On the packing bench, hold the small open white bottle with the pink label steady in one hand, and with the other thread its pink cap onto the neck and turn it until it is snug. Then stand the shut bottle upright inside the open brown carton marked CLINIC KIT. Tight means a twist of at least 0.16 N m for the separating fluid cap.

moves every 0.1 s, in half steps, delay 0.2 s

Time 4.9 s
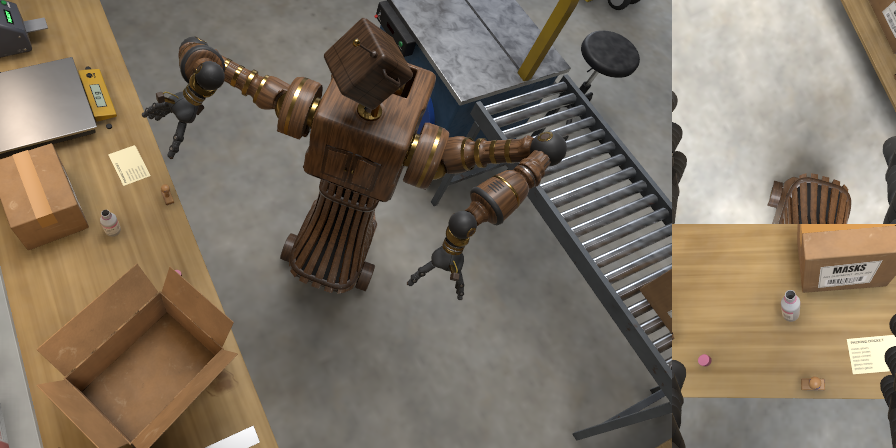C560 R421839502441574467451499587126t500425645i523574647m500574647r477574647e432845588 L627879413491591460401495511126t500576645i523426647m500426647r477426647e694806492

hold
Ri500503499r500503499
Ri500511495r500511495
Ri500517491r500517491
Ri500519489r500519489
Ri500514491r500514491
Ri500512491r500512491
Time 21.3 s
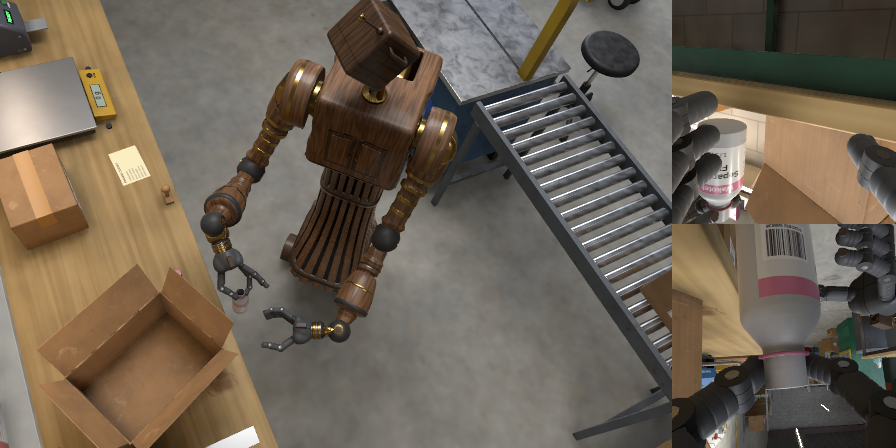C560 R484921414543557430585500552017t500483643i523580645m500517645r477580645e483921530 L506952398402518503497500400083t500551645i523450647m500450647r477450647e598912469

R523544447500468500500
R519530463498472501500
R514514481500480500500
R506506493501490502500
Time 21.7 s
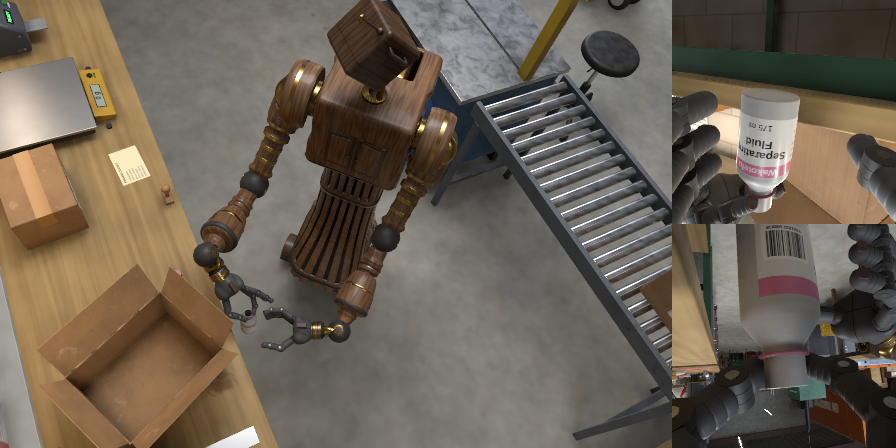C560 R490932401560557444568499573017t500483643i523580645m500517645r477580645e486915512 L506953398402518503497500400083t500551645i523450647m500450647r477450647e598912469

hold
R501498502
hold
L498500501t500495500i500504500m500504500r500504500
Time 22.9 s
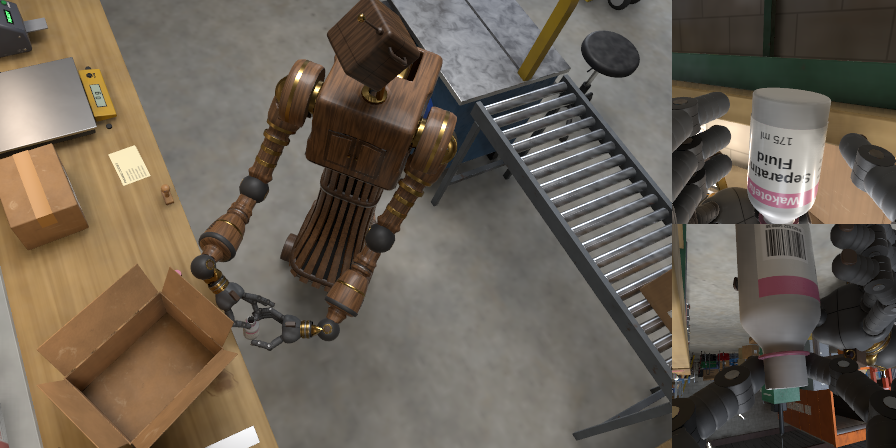C560 R492935398565557450561500580017t500483643i523580645m500517645r477580645e486911506 L497954398402519502498498400070t500546645i523458647m500458647r477458647e592907465

Lt500497500i500501500m500501500r500501500
Lt500494500i500504500m500504500r500504500
Lt500485498i500509499m500509499r500509499
Lt500493500i500507500m500507500r500507500
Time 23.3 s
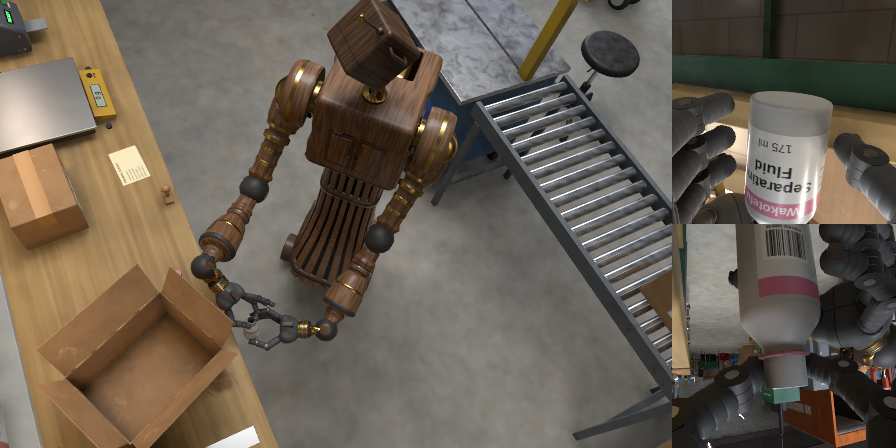C560 R492934398565557450561500580017t500483643i523580645m500517645r477580645e486911506 L495954398402520502498498400063t500542645i523461647m500461647r477461647e591906464

Lt500489500i500512500m500512500r500512500
Lt500491499i500504500m500504500r500504500
Lt500480494i500508498m500509498r500509498
Lt500471489i500511496m500513496r500513496
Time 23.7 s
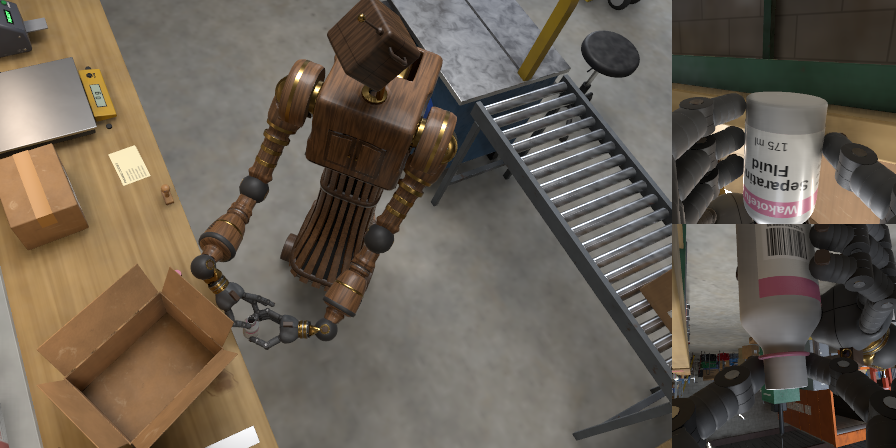C560 R492935398565557450561500580017t500483643i523580645m500517645r477580645e486911506 L495954398402520502498498400048t500533645i523469646m500468647r477468647e591906464

hold
Lt500470489i500516497m500518496r500518496
Li500517497
Lm500519496
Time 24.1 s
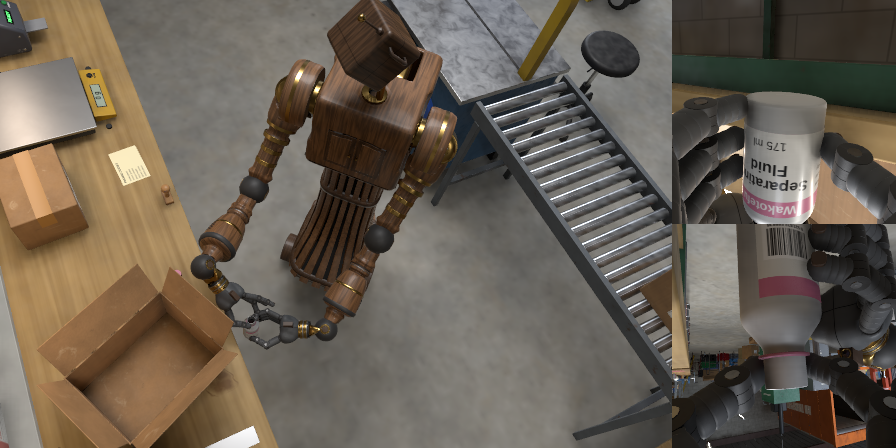C560 R492935398565557451561500580017t500483643i523580645m500517645r477580645e486911506 L495954398402520502498498400044t500530644i523470646m500468646r477469646e591906464

Rt500519492m500469484 Li500516496
Rt500507498m500488496
Rt500499500m500501500
Rt500498500m500502500
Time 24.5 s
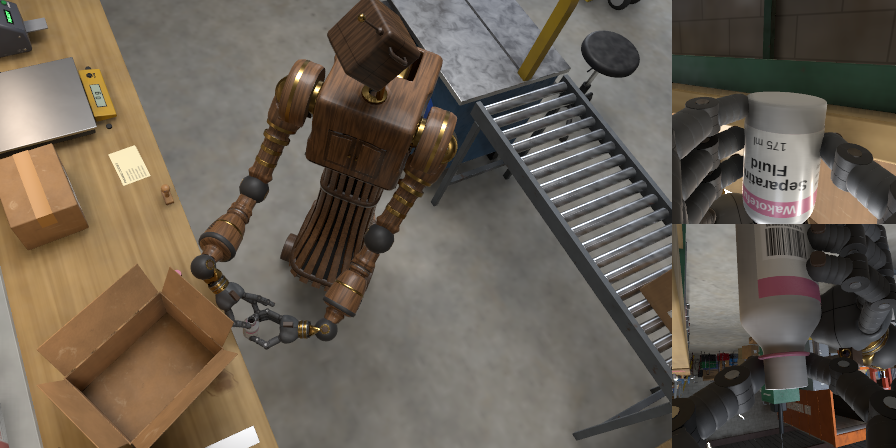C560 R492935398565557451561500580017t500483643i523580645m500517645r477580645e486911506 L495954398402520502498498400044t500530644i523471646m500469647r477469647e591906464

Rt500497500m500502500
Rt500496500m500502500
Rt500490500i500511494m500509500r500511494
Rt500490501i500516490m500511501r500516490
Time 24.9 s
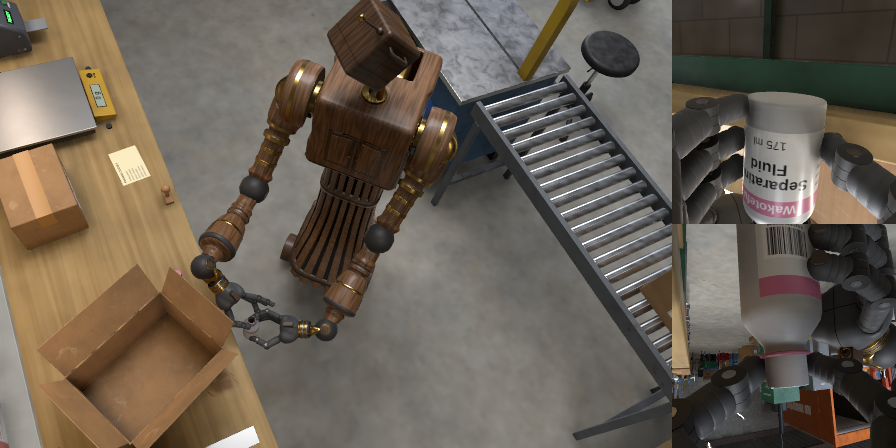C560 R492934398565557450561500580023t500480644i523580645m500521646r477580645e486911506 L495954398402520502498498400044t500530644i523471646m500469647r477469647e591906464

Ri500517489m500508501r500517489
Rt500495501i500513490m500503501r500513490
R499498503t500494500i500508493m500503500r500508493
R484492513t500495500i500504496r500504496
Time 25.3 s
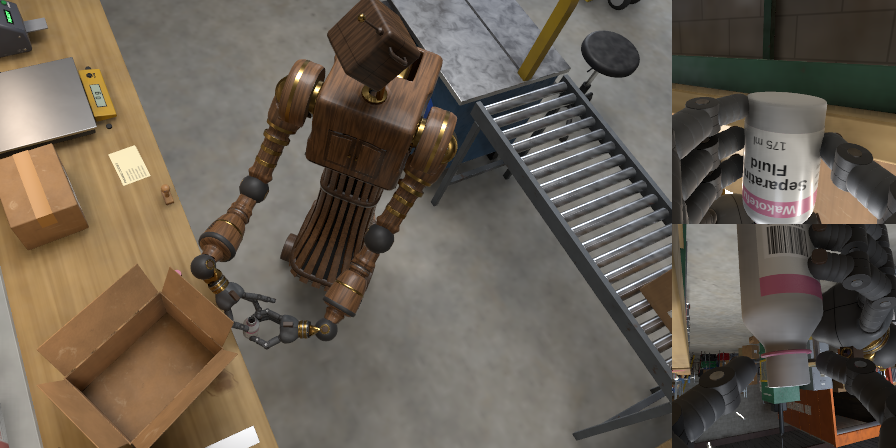C560 R492934398565557450561500580040t500471644i523593637m500530646r477593637e486911506 L495954398402520502498498400044t500530644i523471646m500469647r477469647e591906464

R465484526501500502500i500503498r500503498
R443484540508500509500i500502498r500502498
R430488550515502520500i500504496m500501500r500504496
R426494550519502524500i500503497r500503497
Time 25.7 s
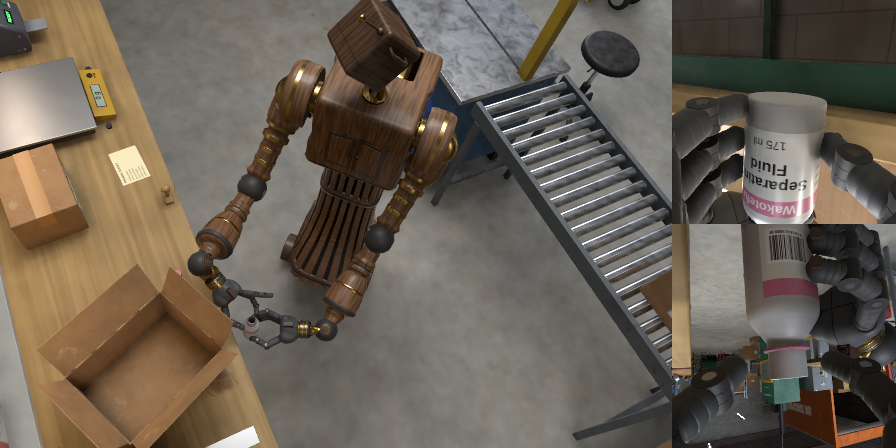C560 R488933401565558450561500579048t500466645i523598633m500532647r477598633e484911508 L495954398402520502498498400044t500530644i523471646m500469647r477469647e591906464

R426500545520502526500 L500498500
R426500541521504528500
R427502543521504528500i500501499r500501499
R425502543520504526500
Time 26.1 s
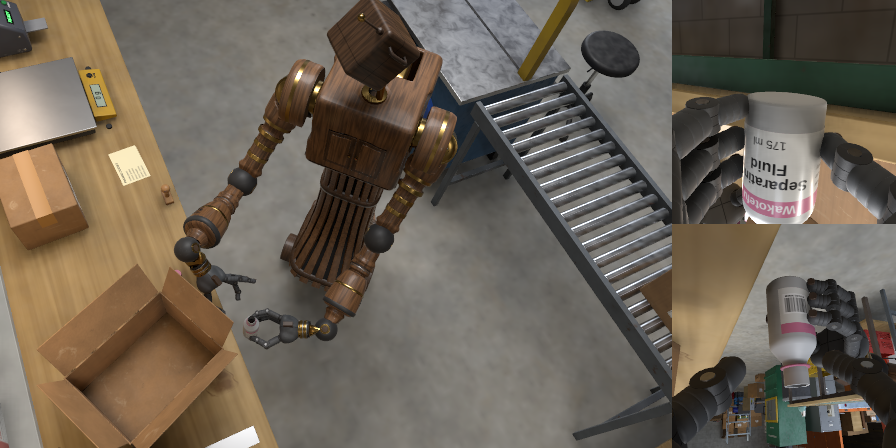C560 R472932412553574458562500578049t500466644i523602630m500533646r477602630e475910512 L495954398402520502498498400044t500530644i523471646m500469647r477469647e591906464

R425500543520504526500 L499498498
R427498543521506528500 L499500498502500499500
R424498541521506528500 L501500497
R427496543522506525500 L501500497
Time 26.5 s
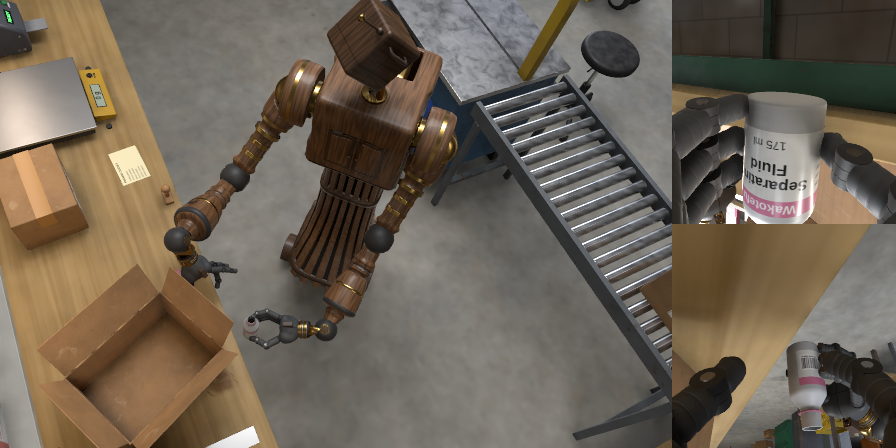C560 R455933422535589469565501576049t500466644i523602629m500533646r477602629e469907514 L495954398402520502498498400044t500530644i523471646m500469647r477469647e591905464

R430496545524506525500 L501498497
R436498543524504525500
R442500538523504523500 L500500500
R460506528521504519500
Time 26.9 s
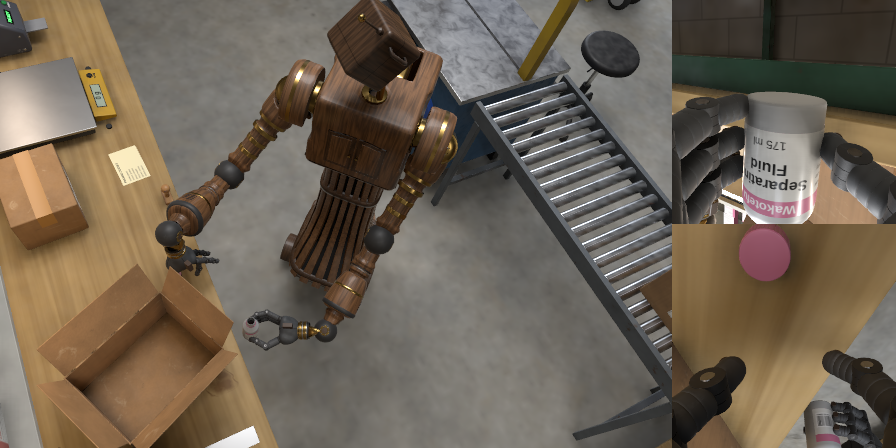C560 R438933432515598484568502573049t500466644i523602629m500533646r477602629e465904514 L495955397402520502498499400044t500530644i523471646m500469647r477469647e591904463

R479510518517504514500
R492508508
hold
hold
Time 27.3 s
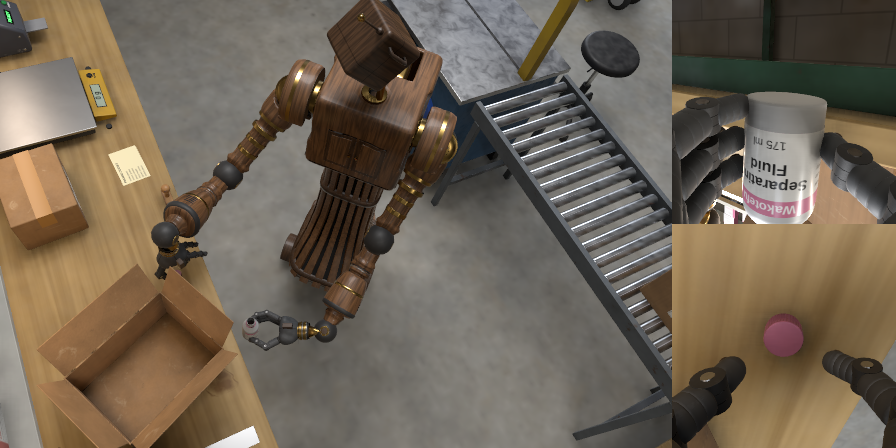C560 R428934438501600499570500572049t500466644i523602629m500533646r477602629e465902512 L495955397402520502498499400044t500530644i523471646m500469647r477469647e590903462

hold
hold
hold
hold
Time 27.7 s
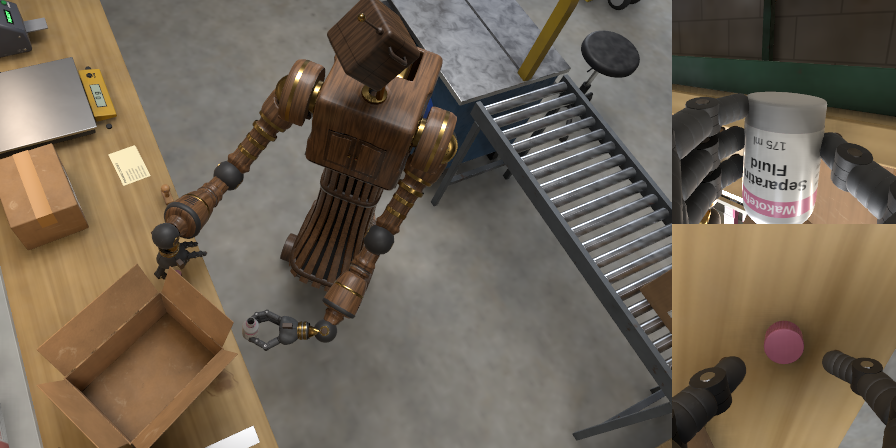C560 R428934439500600500570500571049t500466644i523602629m500533646r477602629e465902512 L495955397402520502498499400044t500530644i523471646m500469647r477469647e590903462

R502500499 L501496502
hold
R500498500
hold
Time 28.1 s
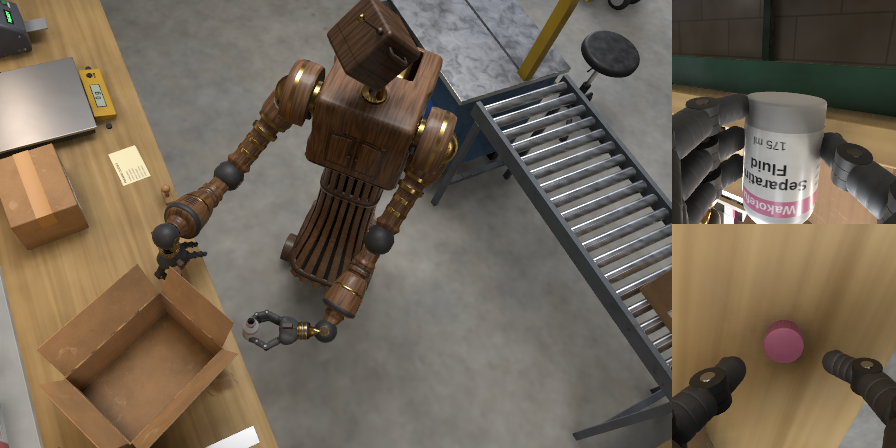C560 R428934439500600500570500571049t500466644i523602629m500533646r477602629e465902511 L495955397402520502498499400044t500530644i523471646m500469647r477469647e591904462

hold
R501512502t500502500i500500501m500496500r500500501
R501524502t500506499i500497503m500490498r500497503
R501530502t500503500i500500501m500495499r500500501
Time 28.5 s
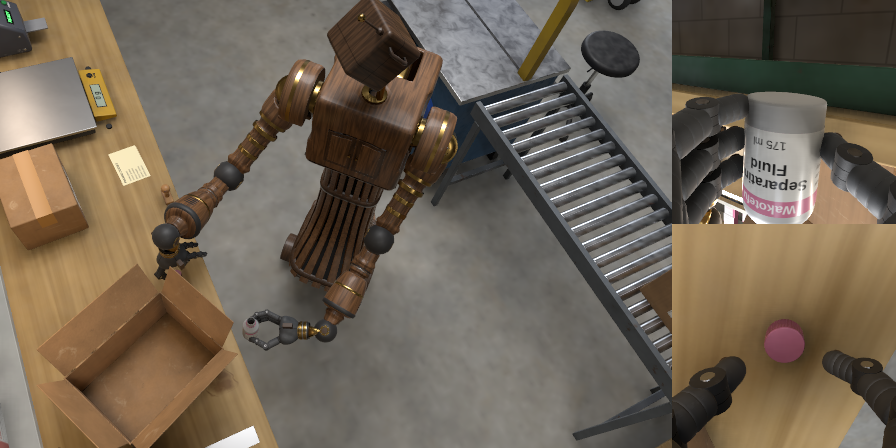C560 R428935438500600500570500571049t500466644i523602629m500533646r477602629e465902511 L495955397402520502498499400044t500530644i523471646m500469647r477469647e591904463

R501532502t500511498i500496503m500485496r500496503
R501528502t500499501i500501499m500504501r500501499
R501518502i500502498r500502498
Ri500503498r500503498
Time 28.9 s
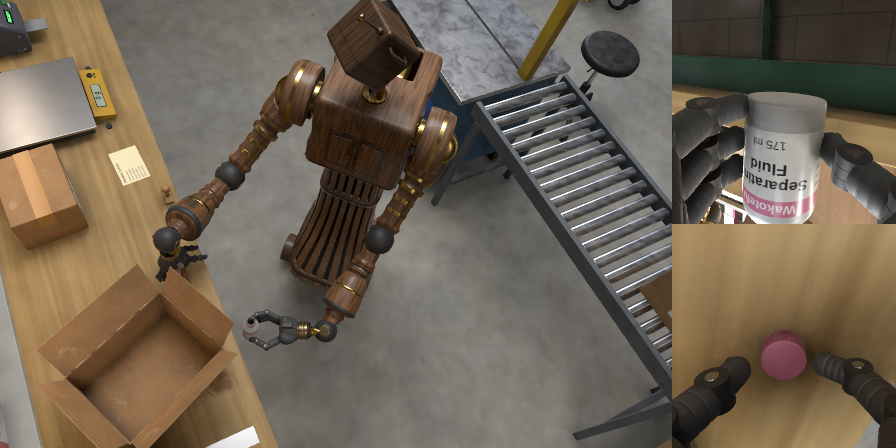C560 R428941438500600500570500571037t500470644i523601630m500525645r477601630e466904512 L495955397402520502498499400044t500530644i523471646m500469647r477469647e591904463

Ri500504496r500504496
Rt500504500m500496500
Rt500505500i500502498r500502498
Rt500505500
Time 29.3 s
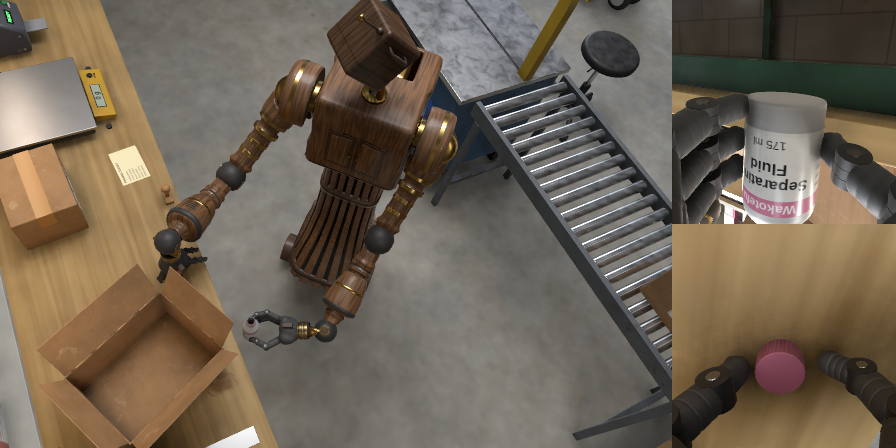C560 R428943439500600500570500571043t500469645i523601631m500530646r477601631e467905513 L495954397402520502498499400044t500530644i523471646m500469647r477469647e591904463

Rt500505500m500496500
Rt500505500m500496500
Rt500505500m500496500
R500500500t500505500m500496500
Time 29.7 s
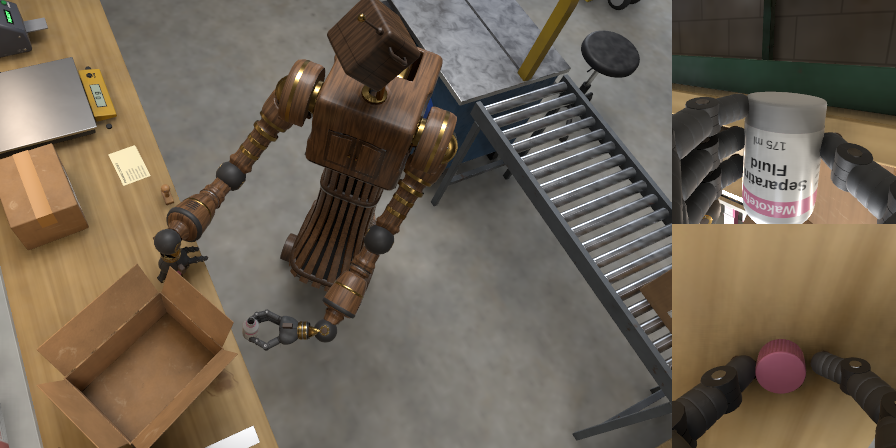C560 R428943439500600500570500571034t500473645i523603629m500525646r477603629e467905513 L495955397402520502498499400044t500530644i523471646m500469647r477469647e591904463

Rt500501500m500499500
Rt500510497i500497503m500485495r500497503
Rt500519492i500494505m500471487r500494505
Rt500526488m500462480
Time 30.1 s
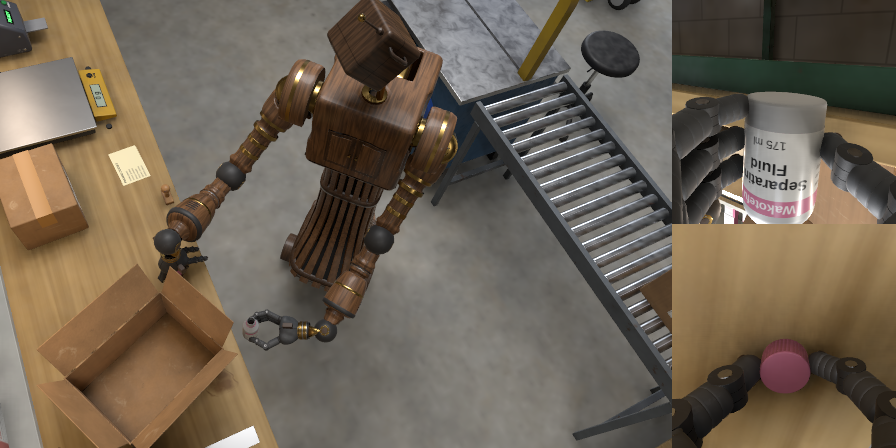C560 R428943439500600500570500571028t500477645i523603629m500523647r477603629e467904513 L495954397402520502498499400044t500530644i523471646m500469647r477469647e591904463

Ri500494505m500464481r500494505
R501498502t500525489i500494505m500463481r500494505
Ri500493505r500493505
Ri500493505r500493505
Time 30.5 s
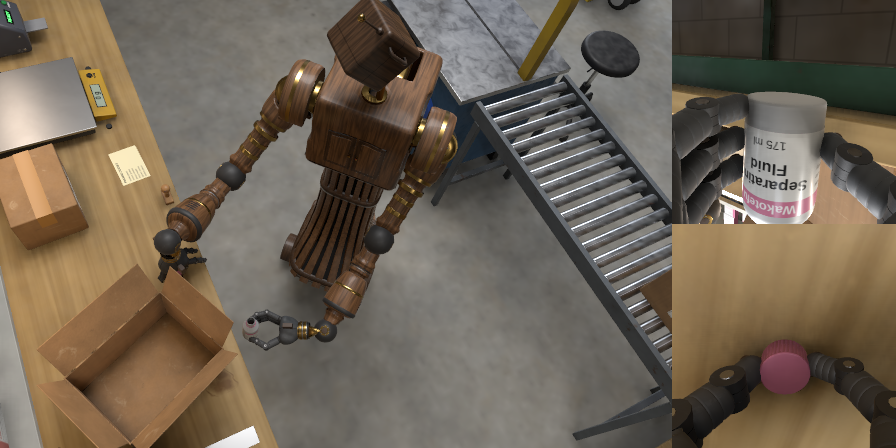C560 R428944438500600500570500571024t500479644i523597634m500521646r477597634e467904513 L495955397402520502498499400044t500530644i523471646m500469647r477469647e591904463

hold
Ri500495503r500495503
hold
hold
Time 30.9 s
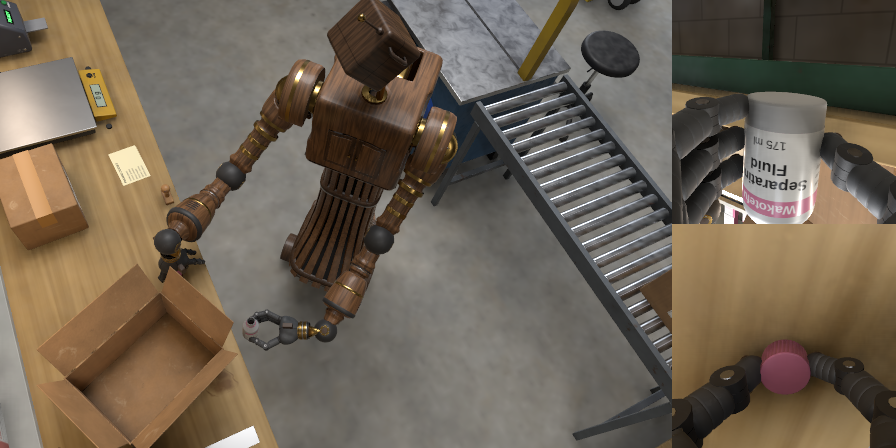C560 R428944439500600500570500571024t500479644i523590639m500521646r477590639e467905513 L495955397402520502498499400044t500530644i523471646m500469647r477469647e591904463

Ri500496502r500496502
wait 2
R512482493496498502500i500496502r500496502
R527468482491496504500
R548468466489496505500
